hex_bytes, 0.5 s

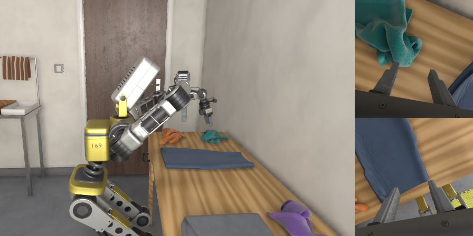R 52 328 1328, 8 100 -1, -9 0 -100, 52. L 234 452 1707, 31 94 12, 30 2 -95, 53. Base. Camera 1363, 1 24 97, 100 -5 0

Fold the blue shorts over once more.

74E84494D7DC7BCAAD86748F8906D674E6F8BF883E800800800
